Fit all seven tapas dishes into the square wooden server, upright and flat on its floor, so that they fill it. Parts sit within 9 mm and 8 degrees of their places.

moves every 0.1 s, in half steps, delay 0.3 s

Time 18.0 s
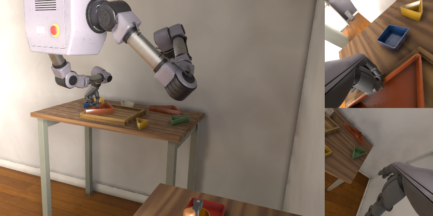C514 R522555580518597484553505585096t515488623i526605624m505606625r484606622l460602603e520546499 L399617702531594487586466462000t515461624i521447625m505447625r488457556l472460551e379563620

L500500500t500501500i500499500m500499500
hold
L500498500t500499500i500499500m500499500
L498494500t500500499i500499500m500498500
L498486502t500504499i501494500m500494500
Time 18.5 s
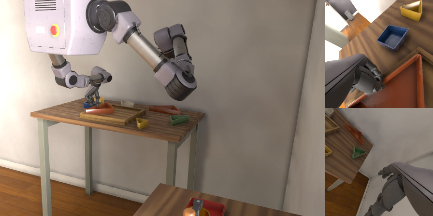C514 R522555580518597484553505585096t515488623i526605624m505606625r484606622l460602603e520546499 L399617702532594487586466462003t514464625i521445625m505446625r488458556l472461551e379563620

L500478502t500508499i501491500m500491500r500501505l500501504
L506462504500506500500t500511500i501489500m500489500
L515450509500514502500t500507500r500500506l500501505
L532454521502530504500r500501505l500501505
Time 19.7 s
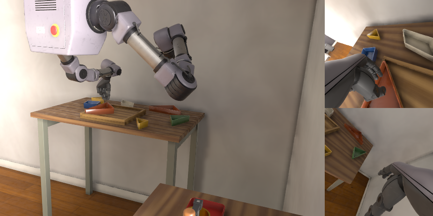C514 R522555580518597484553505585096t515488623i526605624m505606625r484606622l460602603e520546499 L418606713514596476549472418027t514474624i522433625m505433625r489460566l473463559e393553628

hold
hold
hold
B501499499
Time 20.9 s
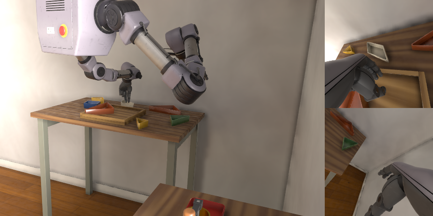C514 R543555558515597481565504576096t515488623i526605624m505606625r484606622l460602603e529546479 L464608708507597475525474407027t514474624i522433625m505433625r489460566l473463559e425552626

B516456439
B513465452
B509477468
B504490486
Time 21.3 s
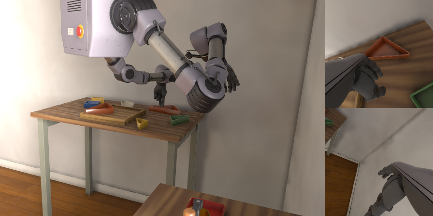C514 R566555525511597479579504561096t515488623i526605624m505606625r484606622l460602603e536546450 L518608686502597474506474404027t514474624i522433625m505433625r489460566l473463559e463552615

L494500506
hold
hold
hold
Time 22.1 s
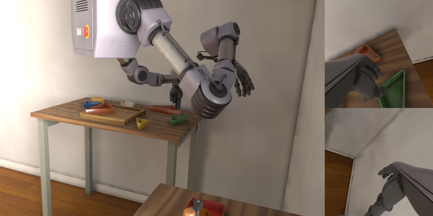C514 R570555515510597478582505557096t515488623i526605624m505606625r484606622l460602603e537546441 L532608679500597474500474403027t514474624i522433625m505433625r489460566l473463559e473552610

L492528499t501496501i500505500m500504501
L490542499500498500500
L494544500t500496500i500505500m500505500
L498540500t500495500i500505500m500506500
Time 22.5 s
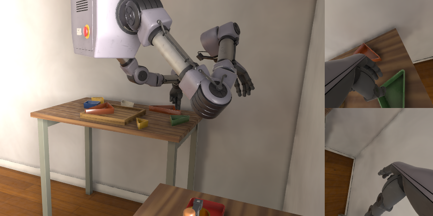C514 R570555515510597478582505557096t515488623i526605624m505606625r484606622l460602603e537546441 L531611679500597474500474403025t515473624i522434625m505433625r489460566l473463559e472552610

L500532500t500495500i500505500m500506500
L500522500t500495500i499506500m500505500
L500514500t500495500i499506500m500506500
L500506500t500495500i499506500m500506500
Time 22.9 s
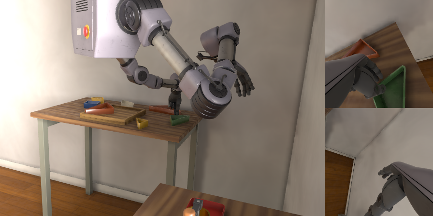C514 R570555515510597478582505557096t515488623i526605624m505606625r484606622l460602603e537546441 L530619679500597474501474403012t515468625i522441626m505440626r489460566l473463559e473552610

L500502500t500495500i500503500m500506500
Lt500498499i500502499m500501499
Lt502484494i499508497m500506496r500500499l500500499
Lt504470486i499515493m500513492r500500497l500500497
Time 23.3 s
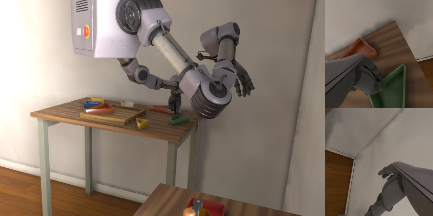C514 R570555515510597478582505557096t515488623i526605624m505606625r484606622l460602603e537546441 L530621679500597474501474403003t515464625i521446626m505447626r489460566l473463559e473551610

Lt505462479i498520490m500517489
Lt505464480m500517490r500500497
L500500500i498520490r500500497l500500498
Lt506464480l500500498
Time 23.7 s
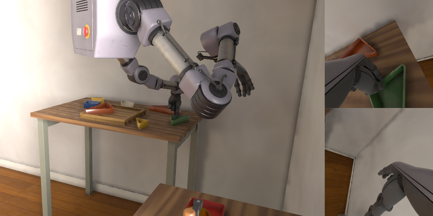C514 R570555515510597478582505557096t515488623i526605624m505606625r484606622l460602603e537546441 L530621679500597474501474403000t515461624i521447625m505448625r489460563l473462557e473552610

L500492500r500500497l500500498
L500480500r500499497l500499498
L500460502500502500500
L498444502500504500500r500499498l500499498
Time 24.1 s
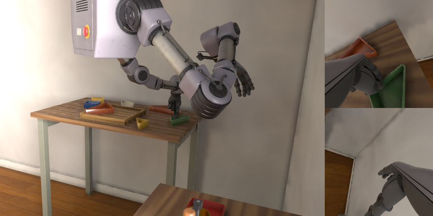C514 R570555515510597478582505557096t515488623i526605624m505606625r484606622l460602603e537546441 L530621679500597474501474403000t515461624i521447625m505448625r489460560l473463555e473552610

L487432507500514500500
L473430510498526500500
L455442516498544502500r500499499l500499499
L442460521498558502500
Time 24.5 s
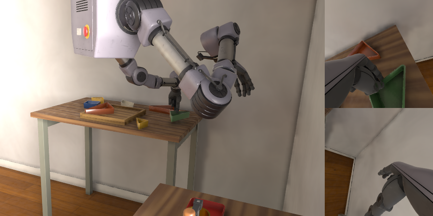C514 R570555515510597478582505557096t515488623i526605624m505606625r484606622l460602603e537546441 L529611679500597475497475403000t515461624i521447625m505448625r488459557l473461552e470554609

L428478526500572500500
L422492528498580500500
L418500528498584500500
L416498527500586500500
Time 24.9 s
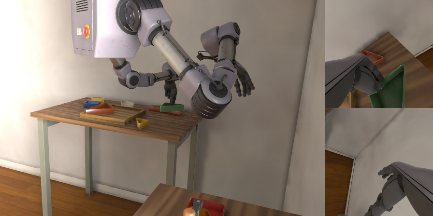C514 R570555515510597478582505557096t515488623i526605624m505606625r484606622l460602603e537546441 L518602683489597477461475412000t515461624i521447625m505448625r488458556l472460551e457559614

L418498528500582500500
L418500528498582502500
L415500529498584502500
L414498527498584500500
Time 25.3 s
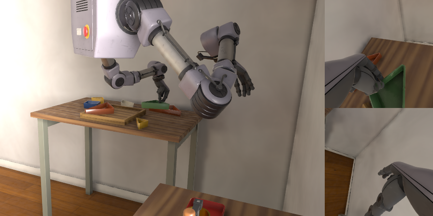C514 R570555515510597478582505557096t515488623i526605624m505606625r484606622l460602603e537546441 L500602689478597487418474449000t515461624i521447625m505448625r488458556l472460551e438559624

L416498525498580500500
L422500524500574500500
L436502521500562500500
L451504516500550500500
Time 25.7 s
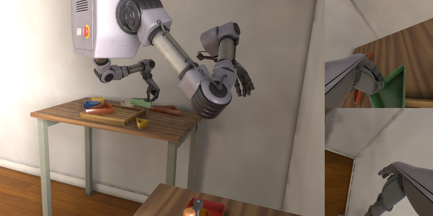C514 R570555515510597478582505557096t515488623i526605624m505606625r484606622l460602603e537546441 L483602695474596501404474503000t515461624i521447625m505448625r488458556l472460551e424552634

L471508510500530502500
L484510505500516502500
hold
L498502502
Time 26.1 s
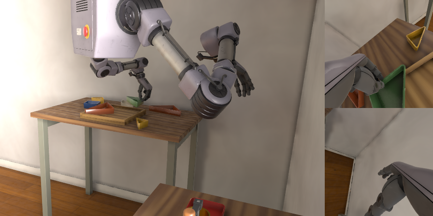C514 R570555515510597478582505557096t515488623i526605624m505606625r484606622l460602603e537546441 L473603699476597511411474537000t515461624i521447625m505448625r488458556l472460551e420547638

hold
Lm500515491r500499499l500499499
hold
L500506500498502502500
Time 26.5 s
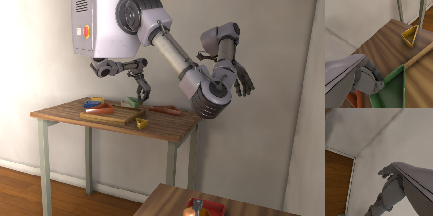C514 R570555515510597478582505557096t515488623i526605624m505606625r484606622l460602603e537546441 L472604699476597511412474539000t515461624i521447625m505448625r488458556l472460551e420547638

L500514500
L502522500
L500528500500500500500
L500532502
L500532502
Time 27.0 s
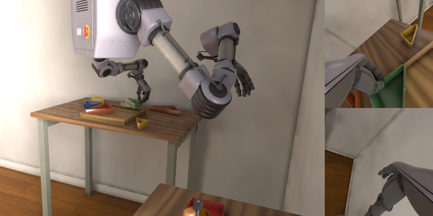C514 R570555515510597478582505557096t515488623i526605624m505606625r484606622l460602603e537546441 L472607699476597510412474540000t515461624i521447625m505448625r488457555l472460550e423548638

L502528500
L500524500
L498520500
L500514500
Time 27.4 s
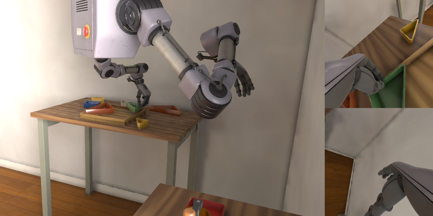C514 R570555515510597478582505557096t515488623i526605624m505606625r484606622l460602603e537546441 L472613699476597510412474541000t515461624i521447625m505448625r488457555l472460550e426549637

L502508500
L502504500
L500502502
hold
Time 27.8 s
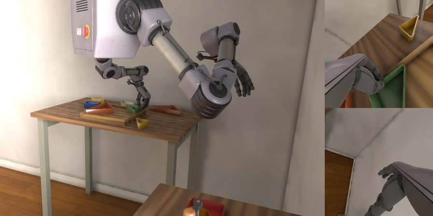C514 R570555515510597478582505557096t515488623i526605624m505606625r484606622l460602603e537546441 L472617699476597510412474540000t515461624i521447625m505448625r488457555l472460550e428549637

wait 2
L500500500500500500500t503480492i499511496m500508496
L500502500t501500500i500501500m500501500
L500500500t500501500i500499500m500499500
hold
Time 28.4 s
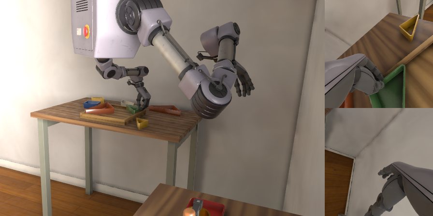C514 R570555515510597478582505557096t515488623i526605624m505606625r484606622l460602603e537546441 L472617699476597510412474540000t515461624i521447625m505448625r488457555l472460550e428549637

L500498498t500499499i500499499m500499499
L502494498t500500499i500499500m500499500
L502486500t500503499i501495500m500494500r500500501
L500476498t500508500i501491500m500491501r500502505l500501504
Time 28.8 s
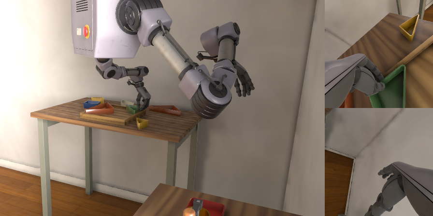C514 R570555515510597478582505557096t515488623i526605624m505606625r484606622l460602603e537546441 L472617699476597510412474540003t515464624i521446625m505446625r488457555l472460550e428549637

L501460490t500511500i501489500m500489500r500501505
L504452476498502498500t500507500i501491500m500492500r500501505l500501504
L508454452498506498500t500503500m500495500r500501505l500501504
L514470425498508496500r500501505l500501504
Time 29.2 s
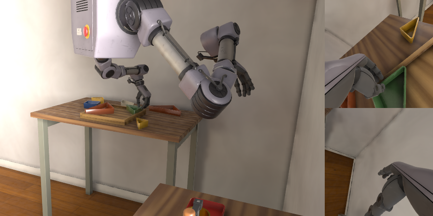C514 R570555515510597478582505557096t515488623i526605624m505606625r484606622l460602603e537546441 L472612698476597510412474540019t515471624i522437625m505438625r488458559l472460553e425549637

L519484393496510496500r500501504l500501504
L522496373494512494500l500501502
L525500364495514492500l500501501
L525502360495514492500
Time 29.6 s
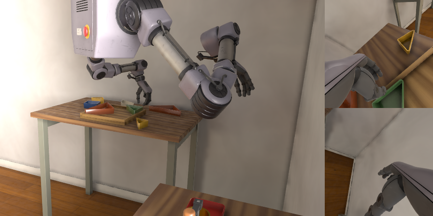C514 R570555515510597478582505557096t515488623i526605624m505606625r484606622l460602603e537546441 L475605684479597511414476545027t515474624i522432625m505433625r489459565l473462558e412552632

L525506362494514494500
L524512370494514494500
L521522389494512494500
L515530415496510496500
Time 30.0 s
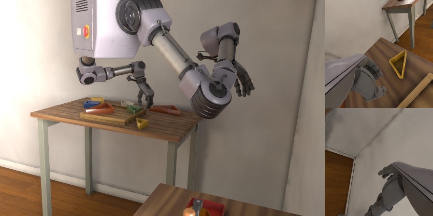C514 R570555515510597478582505557096t515488623i526605624m505606625r484606622l460602603e537546441 L479605656485598510418482554027t515474624i522432625m505433625r489460566l473462559e403559620

L510526445
L506518470498502498500
L503508490
hold
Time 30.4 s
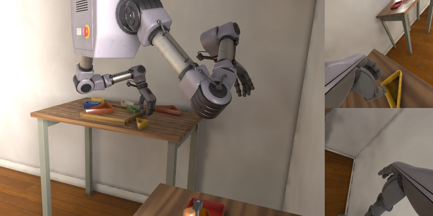C514 R570555514510597478582505557096t515488623i526605624m505606625r484606622l460602603e537546441 L483610637488599509421485560027t515474624i522432625m505433625r489460566l473463559e405567605

hold
hold
L500512500500502500500t500498500i500503500m500503500
L500524498t500496500i500505500m500504500
L502534498m500505500
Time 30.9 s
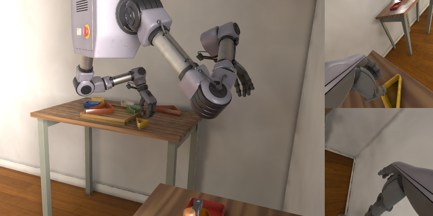C514 R570555515510597478582505557096t515488623i526605624m505606625r484606622l460602603e537546441 L483611636489599508421486560027t515474624i522432625m505433625r489460566l473463559e405568604

L500536500t500497500i500505500m500505500
L500532500t500497500i500505500m500505500
L500526500i500505500m500505500
L500518500t500497500i500505500m500505500
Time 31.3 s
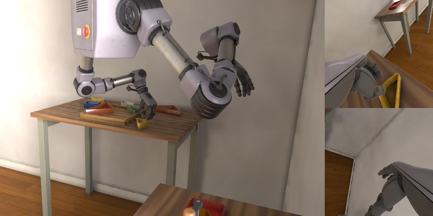C514 R570555514510597478582505557096t515488623i526605624m505606625r484606622l460602603e537546441 L483617636489599508422486561019t515471624i522437625m505437625r489460566l473463559e407569601

L500510500t500497500i500505500m500505500
L500506500t500497500i500505500m500505500
L500504500500500502500t500497500i499505500m500505500
Lt500496501i500505500
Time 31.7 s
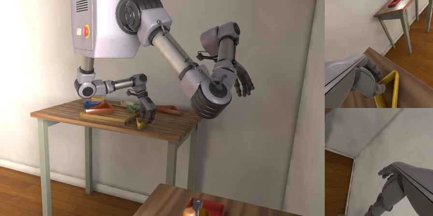C514 R570555515510597478582505557096t515488623i526605624m505606625r484606622l460602603e537546441 L483621636489599508422486561010t515468624i521443625m505444625r489460566l473463559e408570600

hold
Lt501493498i500504498m500503498
Lt503478490i499511494m500510494r500500497l500500498
Lt505466482i499518491m500516490
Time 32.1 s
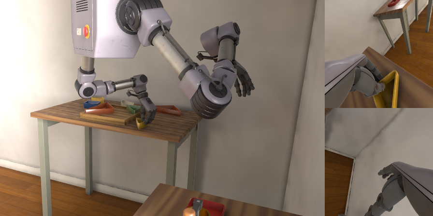C514 R570555515510597478582505557096t515488623i526605624m505606625r484606622l460602603e537546441 L483622636488599508422486561002t515465625i521447626m505448626r489460566l473463559e409570600

Lt505465480i498519490m500517489r500500497l500500497
L500498500t505465481i498520490m500517490r500500497
L500488500i498521490l500500498
L500476500r500500497l500500498
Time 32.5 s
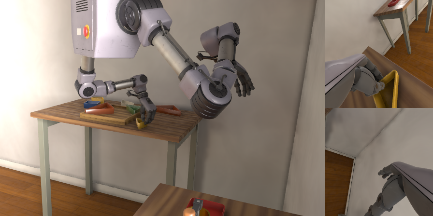C514 R570555515510597478582505557096t515488623i526605624m505606625r484606622l460602603e537546441 L483622636488599508422486561000t515462624i521448625m505450624r489460563l473462557e409570600

L500454500500498500500r500499497l500500498
L498438504500494500500
L491430511500480500500r500499497l500499498
L482432519500464500500
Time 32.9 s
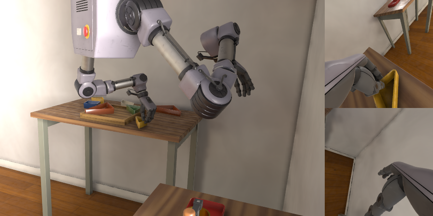C514 R570555515510597478582505557096t515488623i526605624m505606625r484606622l460602603e537546441 L483619635488599508422486561000t515462624i521449625m505450624r489460560l473462555e407569601

L472450526500444500500
L467470533500430500500r500499499l500499498
L461486539500418500500
L458496545500410500500
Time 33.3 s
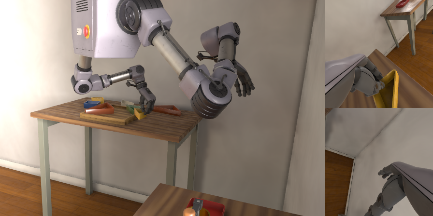C514 R570555515510597478582505557096t515488623i526605624m505606625r484606622l460602603e537546441 L481605638487599506412486546000t515462624i521449625m505450624r488458557l473462553e396562609

L458500545500408500500
L458500543502410500500
L456500543502408500500
L454500543502408500500
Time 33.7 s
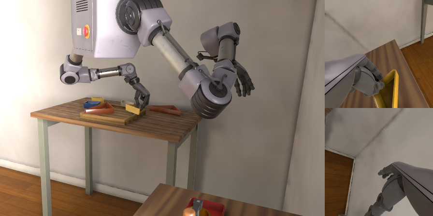C514 R570555515510597478582505557096t515488623i526605624m505606625r484606622l460602603e537546441 L473603646486599498402486490000t515462624i521449625m505450624r488457556l472461551e381552612

L456502545500408500500
L456502545500408500500
L454502545502410502500
L452500544502408502500
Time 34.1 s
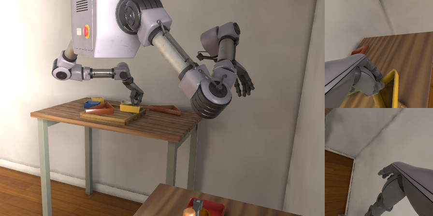C514 R570555515510597478582505557096t515488623i526605624m505606625r484606622l460602603e537546441 L464602655490599490428486432000t515462624i521449625m505450624r488457556l472461551e376550610

L454500543500408502500
L459500541500414502500
L465502533500428502500
L470506526500442502500
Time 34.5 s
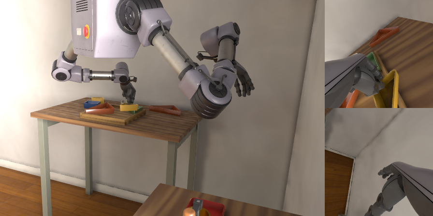C514 R570555514510597478582505557096t515488623i526605624m505606625r484606622l460602603e537546441 L456602663499599486482486403000t515462624i521449625m505450624r488457556l472461551e378552610

L481510517500462502500
L489512509500480502500
L496508504500492502500
hold
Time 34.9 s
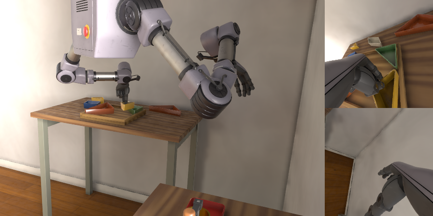C514 R570555515510597478582505557096t515488623i526605624m505606625r484606622l460602603e537546441 L449603670505599487529486405000t515462624i521449625m505450624r488457556l472461551e383555611

L500500500
hold
Lt504465481m500515491l500499500
L500506498504504500500
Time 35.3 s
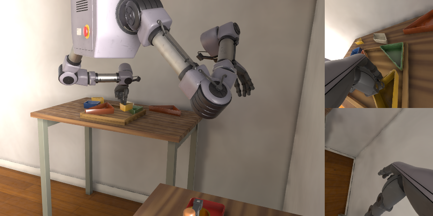C514 R570555515510597478582505557096t515488623i526605624m505606625r484606622l460602603e537546441 L449605671505599487534486407000t515462624i521449625m505450624r488457556l472461551e384556610

L500514498506506502500
L500526496506506502500
L502530498
L500534500
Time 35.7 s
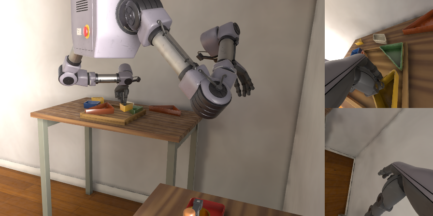C514 R570555515510597478582505557096t515488623i526605624m505606625r484606622l460602603e537546441 L449606670504599489532488406000t515462623i521449625m505450625r488457556l472460551e385557608

L500534500
L500530500
L500526500
L500520500
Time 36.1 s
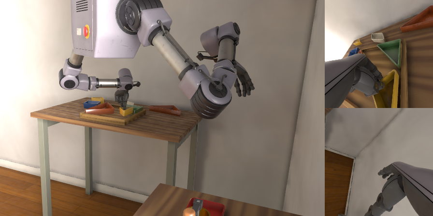C514 R570555515510597478582505557096t515488623i526605624m505606625r484606622l460602603e537546441 L449613670503599490531490406000t515462623i521449625m505450625r488457556l472460551e387561603

L500514500
L500510500
hold
L500502500
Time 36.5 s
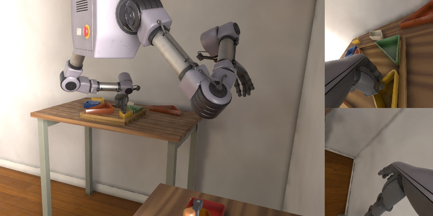C514 R570555515510597478582505557096t515488623i526605624m505606625r484606622l460602603e537546441 L449617670503599490531490406000t515462623i521449625m505450625r488457556l472460551e389563601

hold
hold
hold
L500500502t502481493i499511496m500508496
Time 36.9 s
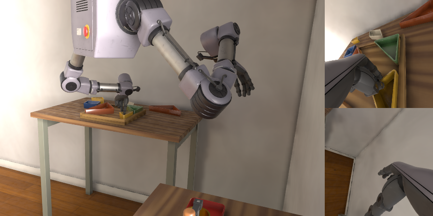C514 R570555515510597478582505557096t515488623i526605624m505606625r484606622l460602603e537546441 L449618670503599491531490406000t515462623i521449625m505450625r488457556l472460551e390563600

L500502502t501500500i500501500m500501500
L500500500t500501500i500499500m500499500
hold
L500498500t500499499i500499499m500499499
L500494500t500500499i500499499m500499499
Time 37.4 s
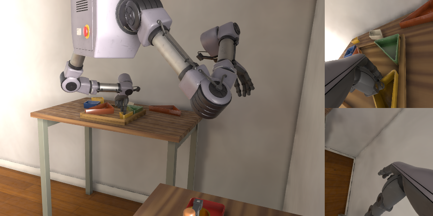C514 R570555515510597478582505557096t515488623i526605624m505606625r484606622l460602603e537546441 L449618670503600491531490405001t515465624i521448626m505450625r488457556l472460551e390563600

L500486500t500504500i501494500m500495500
L500478502t500508500i501487500m500489500r500502505l500501504
L501462508500504500500t500510501i501486500m500487501r500501505
L504450520500508500500i501491500m500490501r500500506l500501504
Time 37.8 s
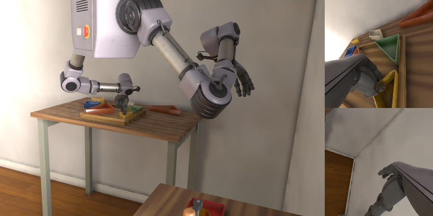C514 R570555515510597478582505557096t515488623i526605624m505606625r484606622l460602603e537546441 L449617670503599491531490406004t515466624i521446625m505448624r488457556l472460551e389563601

L508450545500516500500t500502500r500501505l500501504
L513462569500522500500t500499500m500498500r500501505l500501504
L516478598500532500500r500501503
L519490618500540500500l500501502
